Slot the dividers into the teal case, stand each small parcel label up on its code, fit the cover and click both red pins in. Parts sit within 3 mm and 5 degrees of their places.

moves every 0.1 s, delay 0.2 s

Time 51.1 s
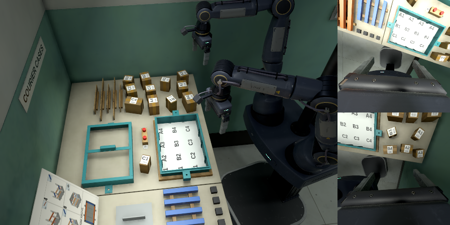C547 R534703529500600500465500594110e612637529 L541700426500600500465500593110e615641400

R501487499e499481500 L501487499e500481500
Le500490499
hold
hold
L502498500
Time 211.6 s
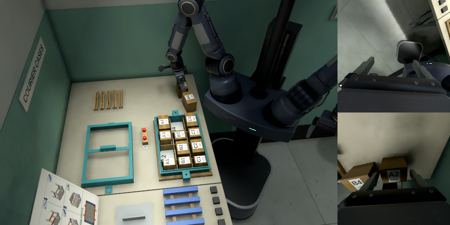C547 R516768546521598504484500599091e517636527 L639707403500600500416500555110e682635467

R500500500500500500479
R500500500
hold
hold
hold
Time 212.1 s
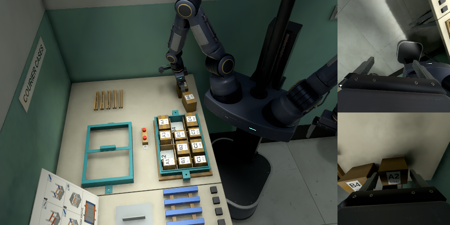C547 R516769546521598503484500599091e517636527 L639707403500600500416500555110e682635467

hold
R501499501500500500496
hold
R500500500
R500500500
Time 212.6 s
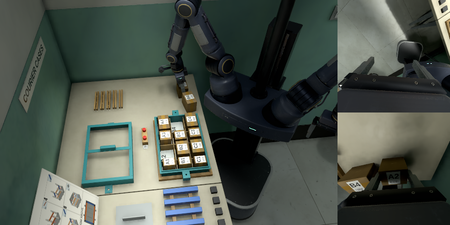C547 R516769546521598503484500599072e517636527 L639707403500600500416500555110e682635467

hold
R500498500
R500491500
R500482500
R501476499
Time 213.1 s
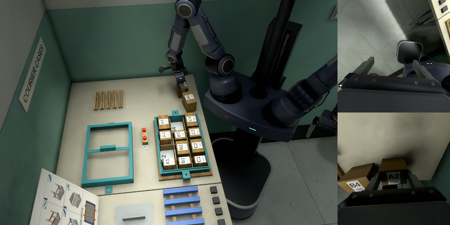C547 R516768546521598503484500599072e519635527 L639707403500600500416500555110e682635467

R502476499e554489556
R502476500e557499572
R500475503e550506559
R499472500
R497462490
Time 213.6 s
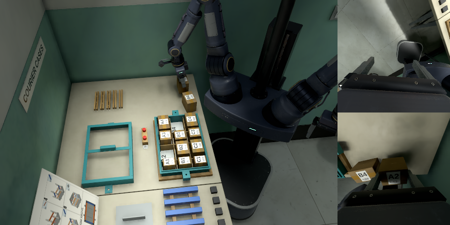C547 R516756546521598503484500599072e545632553 L639707403500600500416500555110e682635467

R495455477
R493465459
R490481443
R488494434
R487499430499501500500
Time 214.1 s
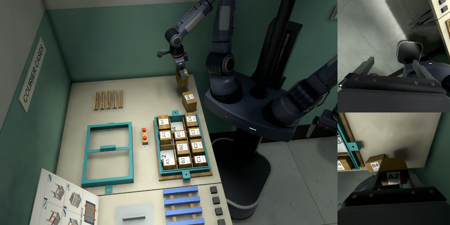C547 R514738534520598504484499599072e554634562 L639707404500600500416500555110e682635467

R488501430
R488501431
R488501430499501500500
R488501431499502499500
R488501430
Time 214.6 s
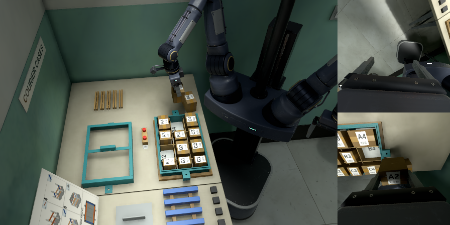C547 R507737499520598504485499599072e534630539 L639707403500600500416500555110e682635467

R487501430499501500500
R488501431
R488502431499501500500
R488504432
R488510436499501500500
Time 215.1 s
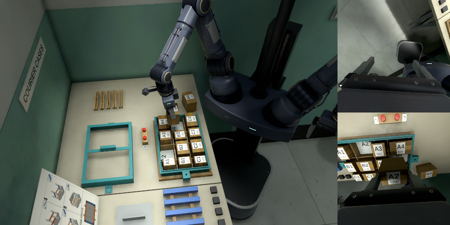C547 R500737463521598504488499599072e522635511 L639707403500600500416500555110e682635467

R492524450
R495536465
R497534483
R499525494
R500513500
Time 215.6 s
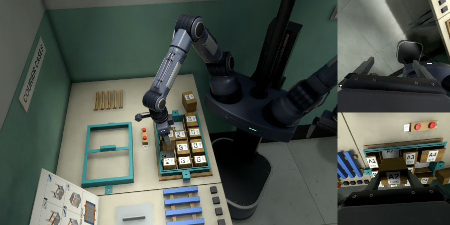C547 R495747436521598503489499599072e516646489 L639707403500600500416500555110e682635467

hold
R500501501
hold
hold
hold
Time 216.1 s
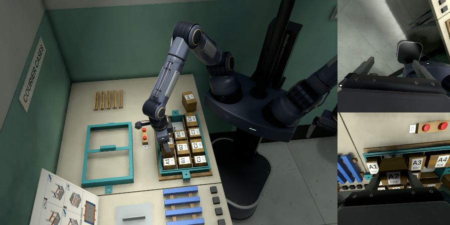C547 R495752436521598503489500599072e515647488 L639707403500600500416500555110e682635467

hold
hold
R501499502
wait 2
R501501501
R501509501
R500518502499501500500
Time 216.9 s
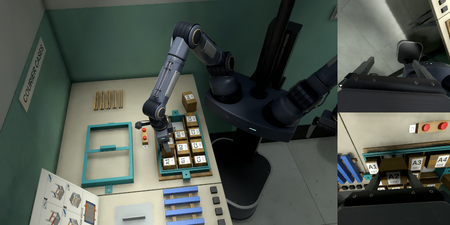C547 R495752436521598503489500599072e515647488 L639707403500600500416500555110e682635467

R500527501
R500530501
R501525501
R500516501500500500510
R500506501500500500505
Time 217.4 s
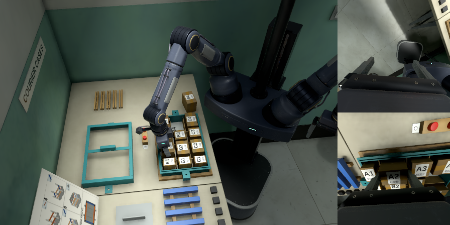C547 R495765436521598502490500599072e512653483 L639707403500600500416500555110e682635467

R500501501
hold
hold
hold
hold
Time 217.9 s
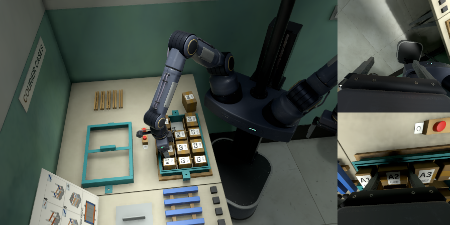C547 R495767436521598502490500599077e511654482 L639707403500600500416500555110e682635467

hold
R501492501
R501484501
R500473501
R500466501
R500469501
R501479501
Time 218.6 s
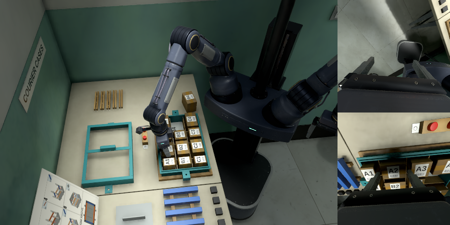C547 R495757436521598502490500599077e514649486 L639707403500600500416500555110e682635467

R500489501
hold
hold
hold
B501502497
B504508487
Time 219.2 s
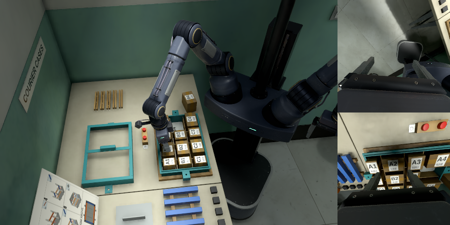C547 R495752436521598502490500599077e515647488 L639707403500600500416500555110e682635467

B509518472
B514527457
B519534445
B522539436
B525543430
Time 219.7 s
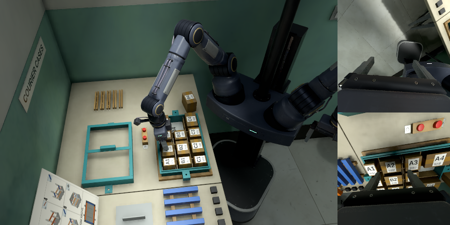C547 R493752439521598500499500600077e519647489 L633707393500600500422500563110e682635448

B526545426
B526545425
B524542430
B522539436
B519533445
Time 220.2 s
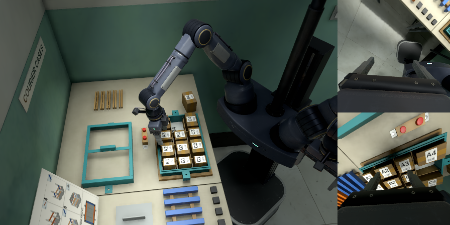C547 R490752447521598495525500597077e527647489 L612707365500600500441500581110e674635406

B515527456
B510518470
B504509485
hold
hold
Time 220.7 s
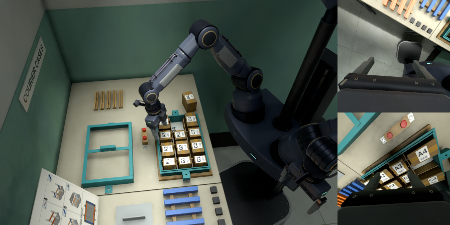C547 R488752453520598491541500591077e532647488 L596707352500600500455500589110e665635385

hold
R500500499
hold
hold
hold
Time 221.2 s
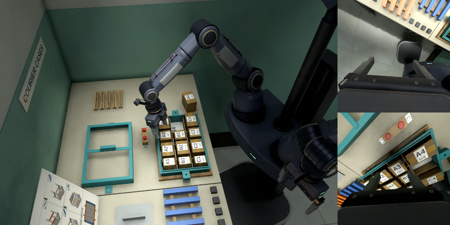C547 R488752453519598491541500591077e531647488 L595707352500600500455500589110e665635386

R504499507500499500533
R509500515500497501500
R516500529501493502500
R522500541501489503500
R526499549501486504500
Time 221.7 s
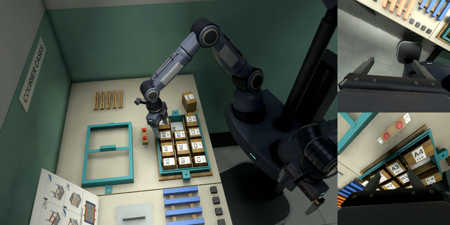C547 R490752457519598492538500593086e534644492 L595707352500600500455500589110e665635386

R529499553501483505500
R529500554501482506500
R529500554501481506500
R529500554501481506500
R530500554501481505500
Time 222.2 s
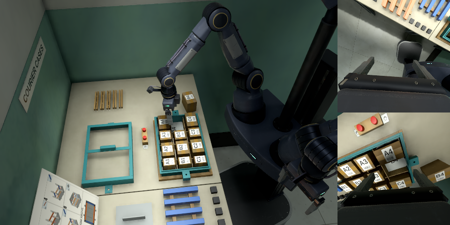C547 R505752484511599498510501600110e548635508 L596707352500600500455500589110e665635386

R530500554500482505500
R529501553500483505500
R526504545500487504500
R521508537500490502500
R512511522500495501500
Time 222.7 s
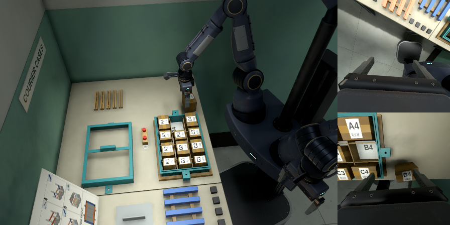C547 R520753512501600500477500597110e566631521 L596707352500600500455500589110e665635386

R505513509
R501509502
R501504501
hold
hold
